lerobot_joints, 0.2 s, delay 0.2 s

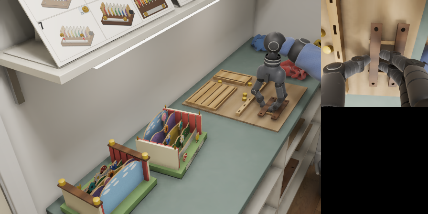R joints 16 15 79 84 -49 -107 -165, 375 -885 850, 0 -1 -100, -69 72 -1, 17, tips 0 -20 176, 15 19 178, -15 20 177. Torso joints 944. Base. Camera 970 212 1595, -12 -84 -52, -98 19 -7
{"j1.pos": 16.1, "j2.pos": 15.0, "j3.pos": 78.7, "j4.pos": 84.4, "j5.pos": -49.3, "j6.pos": -107.0, "j7.pos": -164.7, "grip.pos": 11, "thumb_x.pos": 0.0, "thumb_y.pos": -20.4, "thumb_z.pos": 176.0, "index_x.pos": 15.2, "index_y.pos": 19.3, "index_z.pos": 177.6, "middle_x.pos": -15.2, "middle_y.pos": 19.6, "middle_z.pos": 177.5, "t1.pos": 943.9, "forward.pos": 0.0, "left.pos": 0.0, "turn_left.pos": 0.0}

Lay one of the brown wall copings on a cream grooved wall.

{"j1.pos": 18.1, "j2.pos": 14.2, "j3.pos": 79.0, "j4.pos": 86.7, "j5.pos": -48.7, "j6.pos": -109.3, "j7.pos": -164.4, "grip.pos": 2, "thumb_x.pos": 0.0, "thumb_y.pos": -11.9, "thumb_z.pos": 173.1, "index_x.pos": 15.2, "index_y.pos": 12.7, "index_z.pos": 176.0, "middle_x.pos": -15.2, "middle_y.pos": 13.9, "middle_z.pos": 175.3, "t1.pos": 943.9, "forward.pos": 0.0, "left.pos": 0.0, "turn_left.pos": 0.0}
